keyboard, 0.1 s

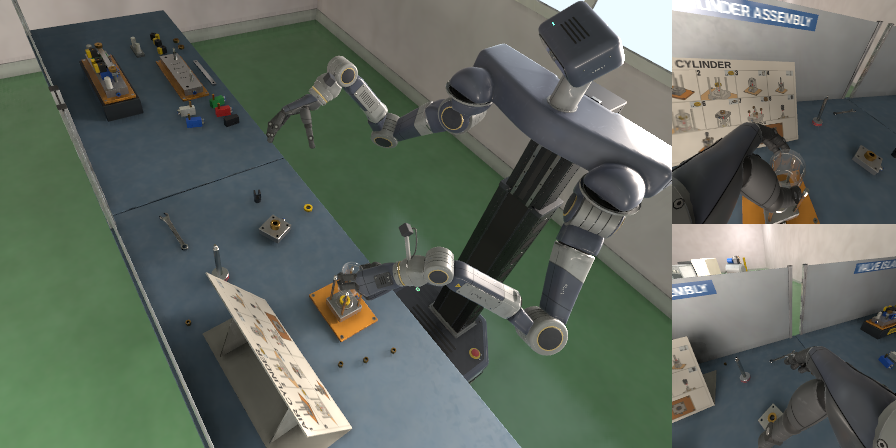R -37 788 964, -6 79 -61, -100 0 9, 96, tips 15 -12 123, 21 106 124, 4 106 125, -13 107 122, -28 104 102. L 148 931 632, -37 74 57, 83 -1 55, 50, tips 15 -13 124, 23 -78 125, 6 -79 125, -10 -43 56, -22 -42 51. Base. Camera 1122, 9 76 65, 99 -11 0

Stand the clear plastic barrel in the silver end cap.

L> f16 x15 thumb 1 -1 0
